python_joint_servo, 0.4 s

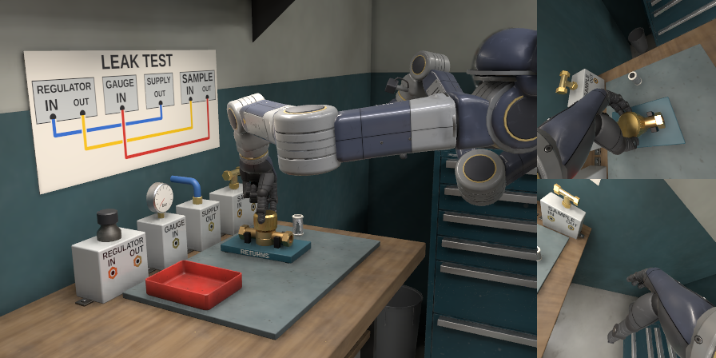R joints -48 61 43 96 -43 -98 -15, 549 -86 184, 0 0 -100, 100 0 0, 96, tips 15 -12 123, 21 106 124, 4 106 125, -13 107 122, -28 104 102. L joints 51 85 -87 69 98 -70 -35, 569 284 89, -14 16 -98, -63 75 21, 44, tips 14 -14 124, 24 -73 126, 6 -72 125, -10 -41 58, -22 -40 53. Torso joints 576. Base. Camera -307 997 427, 75 -62 -22, -64 -77 -2
right.servo_j([-0.836, 1.071, 0.753, 1.671, -0.748, -1.710, -0.270])
right.gripper.move(0.096)
right.move_thumb(0.015, -0.012, 0.123)
right.move_index(0.021, 0.106, 0.124)
right.move_middle(0.004, 0.106, 0.125)
right.move_ring(-0.013, 0.107, 0.122)
right.move_little(-0.028, 0.104, 0.102)
left.servo_j([0.886, 1.485, -1.512, 1.197, 1.712, -1.229, -0.608])
left.gripper.move(0.044)
left.move_thumb(0.014, -0.014, 0.124)
left.move_index(0.024, -0.073, 0.126)
left.move_middle(0.006, -0.072, 0.125)
left.move_ring(-0.010, -0.041, 0.058)
left.move_little(-0.022, -0.040, 0.053)
torso.move(0.576)
base.move(0.000, 0.000, 0.000)

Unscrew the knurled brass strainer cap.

right.servo_j([-0.836, 1.070, 0.754, 1.674, -0.747, -1.709, -0.271])
left.servo_j([0.931, 1.582, -1.651, 1.423, 1.399, -1.098, 0.474])
left.gripper.move(0.030)
left.move_thumb(0.017, -0.033, 0.121)
left.move_index(0.023, -0.061, 0.123)
left.move_middle(0.006, -0.061, 0.122)
left.move_ring(-0.010, -0.042, 0.056)
left.move_little(-0.022, -0.041, 0.051)
